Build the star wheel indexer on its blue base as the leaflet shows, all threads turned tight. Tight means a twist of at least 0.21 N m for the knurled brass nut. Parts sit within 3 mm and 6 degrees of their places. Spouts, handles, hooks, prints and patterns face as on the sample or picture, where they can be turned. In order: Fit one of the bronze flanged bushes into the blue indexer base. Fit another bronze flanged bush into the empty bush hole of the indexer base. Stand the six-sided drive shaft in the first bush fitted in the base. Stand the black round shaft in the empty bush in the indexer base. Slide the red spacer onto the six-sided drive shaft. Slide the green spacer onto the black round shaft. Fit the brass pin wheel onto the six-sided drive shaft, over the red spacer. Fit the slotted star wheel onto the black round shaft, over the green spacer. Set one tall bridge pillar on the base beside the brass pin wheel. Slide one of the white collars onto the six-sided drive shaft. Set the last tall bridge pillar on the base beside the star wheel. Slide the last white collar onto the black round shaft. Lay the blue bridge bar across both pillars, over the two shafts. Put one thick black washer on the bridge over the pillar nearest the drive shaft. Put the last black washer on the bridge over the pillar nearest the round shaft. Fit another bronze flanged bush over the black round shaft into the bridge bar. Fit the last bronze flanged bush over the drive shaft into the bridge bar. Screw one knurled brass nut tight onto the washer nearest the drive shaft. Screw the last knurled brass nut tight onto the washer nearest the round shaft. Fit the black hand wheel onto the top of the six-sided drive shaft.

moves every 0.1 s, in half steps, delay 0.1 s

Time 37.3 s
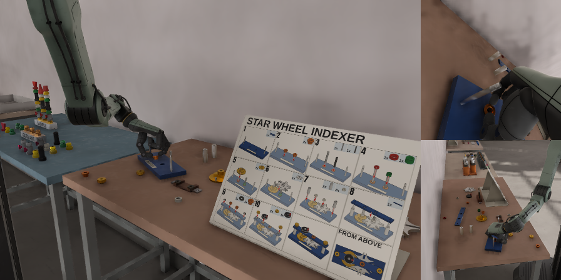C516 R446604560515596475599487509009t522536629i525573631m508554577r487552568e412543481

R501498498521500511500
R502498497521500511500
R501498496519500510500
R501500496517500511500
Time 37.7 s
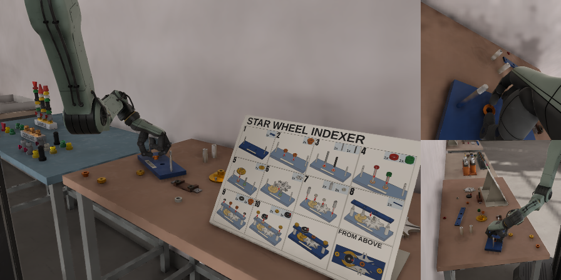C516 R446604561507599489600494508009t522536629i525573631m508554576r487552568e413546474

R503502495515500510500
R502502494510500507500
R502504494
hold
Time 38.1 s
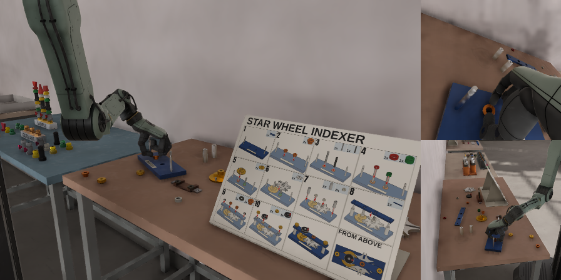C516 R446604560500600500600500508009t522536629i525573631m508554576r487552568e414548468

hold
R501498496500504500500
R501492496500510500500
R503486495498518499500
